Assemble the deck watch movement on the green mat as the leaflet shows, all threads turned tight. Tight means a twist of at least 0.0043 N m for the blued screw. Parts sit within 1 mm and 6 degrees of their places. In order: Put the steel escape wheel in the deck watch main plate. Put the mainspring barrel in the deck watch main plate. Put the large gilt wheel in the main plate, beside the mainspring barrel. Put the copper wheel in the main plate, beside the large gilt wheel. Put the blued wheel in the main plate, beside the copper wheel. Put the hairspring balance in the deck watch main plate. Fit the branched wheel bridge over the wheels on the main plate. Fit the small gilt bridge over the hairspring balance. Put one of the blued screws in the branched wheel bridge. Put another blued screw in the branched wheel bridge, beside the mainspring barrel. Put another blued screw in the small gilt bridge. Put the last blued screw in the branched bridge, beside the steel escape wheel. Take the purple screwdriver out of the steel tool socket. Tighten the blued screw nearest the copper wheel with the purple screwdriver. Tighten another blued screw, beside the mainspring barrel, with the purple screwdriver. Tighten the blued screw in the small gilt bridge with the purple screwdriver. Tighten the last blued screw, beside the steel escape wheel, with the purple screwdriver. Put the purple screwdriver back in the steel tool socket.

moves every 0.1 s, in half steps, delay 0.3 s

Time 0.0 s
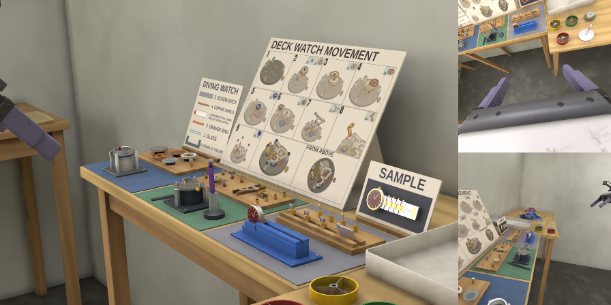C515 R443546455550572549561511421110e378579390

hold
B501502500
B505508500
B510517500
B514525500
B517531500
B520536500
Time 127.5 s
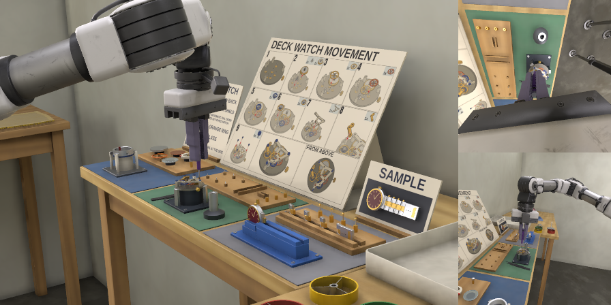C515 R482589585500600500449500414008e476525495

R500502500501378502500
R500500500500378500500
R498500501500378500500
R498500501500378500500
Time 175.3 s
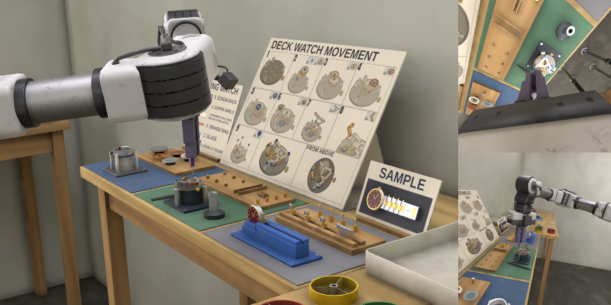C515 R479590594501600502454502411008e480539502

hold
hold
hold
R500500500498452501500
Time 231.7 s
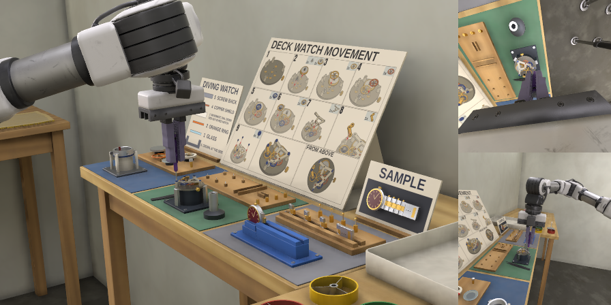C515 R471590586499600501413500451008e476524495

R500500500500378500500
R500500500500378500500
R497500500502378499500
R497500500500378500500
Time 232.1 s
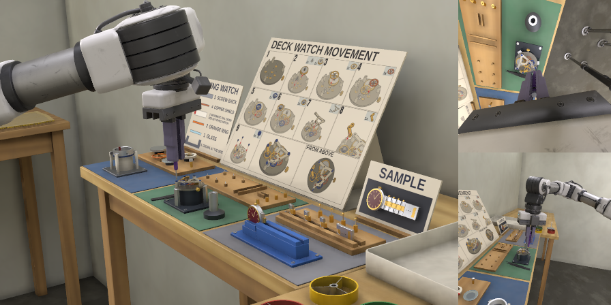C515 R471589586499600500463500407008e477530495

R500500500501378502500
R500500500501378502500
R499502498500380500500
R499500498500378500500
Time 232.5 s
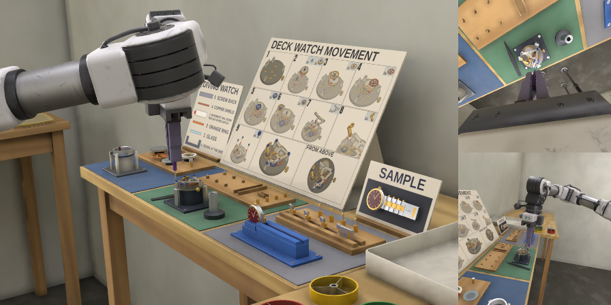C515 R471589586500600500550500413008e478534496

R500500500500378500500
R500500500503378500500e503528500
R500502500501386502500
R500506500500428500500
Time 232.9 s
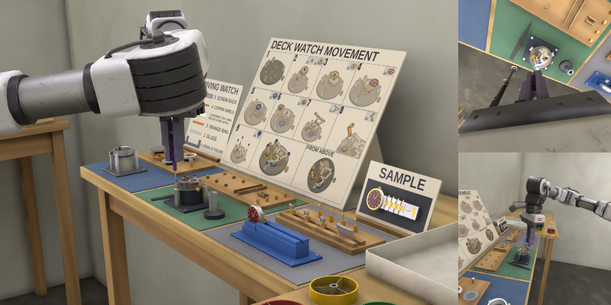C515 R471589586499600500599501485008e479538496

R500506500500482500500
R500504500500546500500
R500504500500594500500
R500504500498618501500
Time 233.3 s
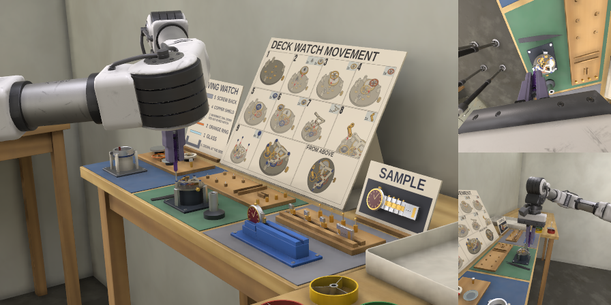C515 R471590586500600501588500547008e479542496

R500504500498624501500e499488498
R500504500499624498500
R500504500499624498500
R500504500500626500500
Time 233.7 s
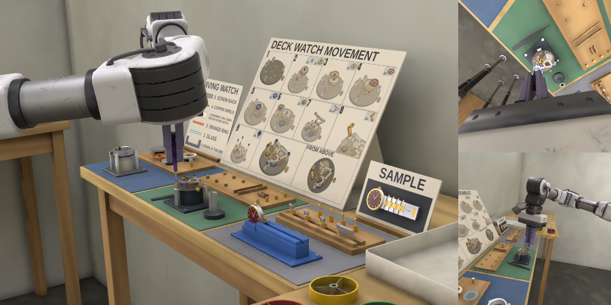C515 R471590586499600501599501483008e479539496

R500504500498626501500
R500504500498624501500e497484500
R500504500500624500500
R500504500500624500500
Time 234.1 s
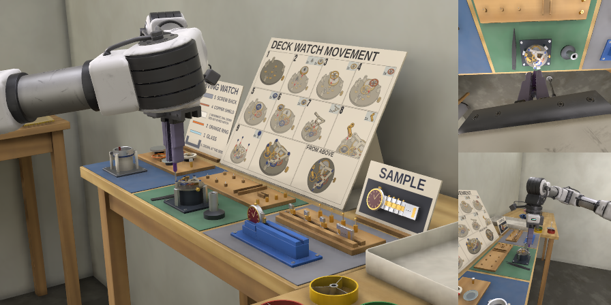C515 R471590586500600501548501412008e478534495

R502504499498624501500
R502504499498624501500
R500502500500618500500e494478500
R500498500499576498500
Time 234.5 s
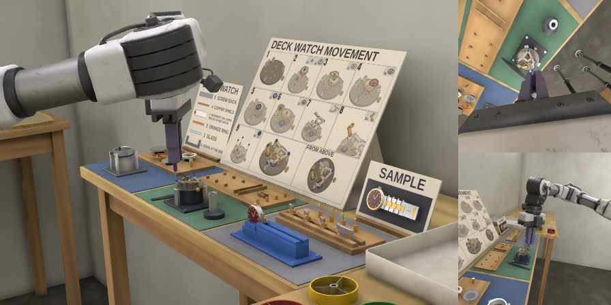C515 R471590586500600501462501408008e477529495

R500494500
hold
hold
hold
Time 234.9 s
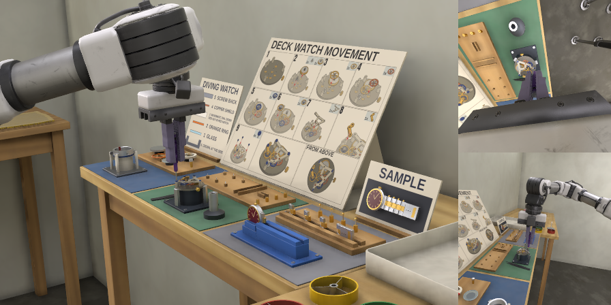C515 R471590586500600500413500451008e476525495

R500500500501456502500
R500502500501412502500
R500502500500394500500
R500500503502392499500
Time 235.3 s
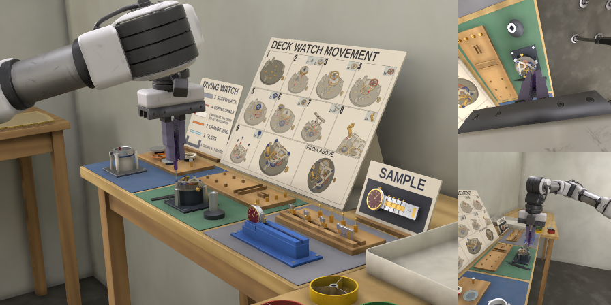C515 R471589586500600500414500448008e476526495

R498500501502392499500
R500500500500392500500
R500502500500392500500e505528503
R500502500500392500500
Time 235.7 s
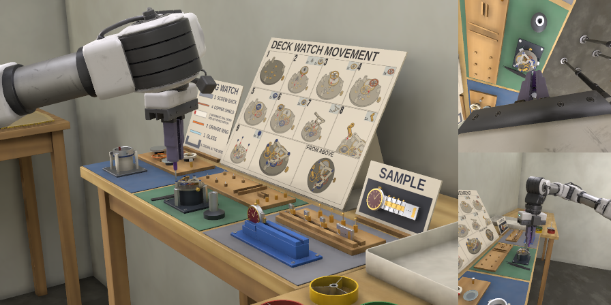C515 R471589586499600501475501403008e477531495

R499500498500392500500
R499498498500392500500
R500500500500390500500
R500502500501390502500
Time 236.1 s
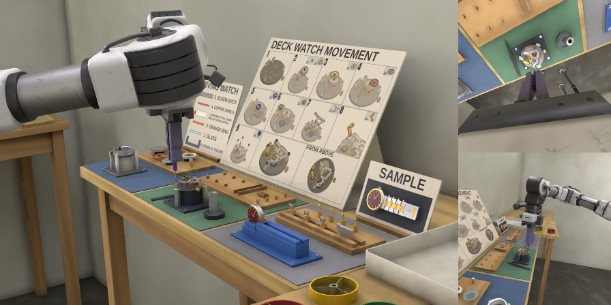C515 R471589586499600501552501414008e478536496

R500500500501392502500
R499500498502392499500
R499500498502392499500
R500502500500398500500e503522503
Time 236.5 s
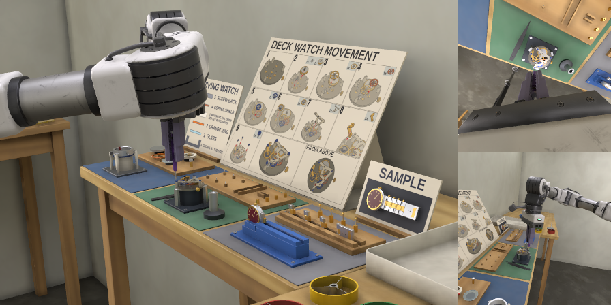C515 R471589586499600501598501478008e479539496

R500504500500436500500
R500506500500484500500
R500504500500546500500
R500504500498596501500
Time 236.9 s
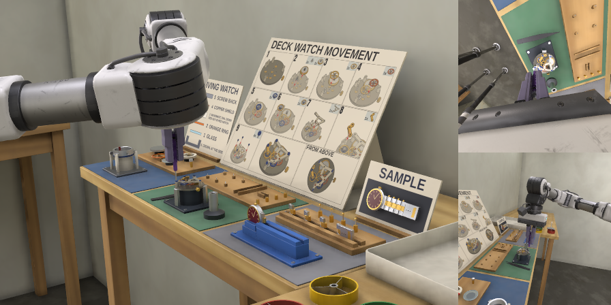C515 R471589586500600501587500550008e479543496

R501504502498618501500
R501504502498624501500
R500504500499624498500e499488498
R500504500499624498500
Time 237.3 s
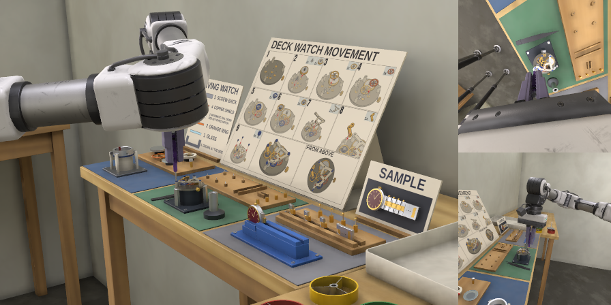C515 R471590586499600501599501511008e479540496

R500504500500624500500
R502504499500624500500
R502504499498624501500
R502504499498626501500e496478498
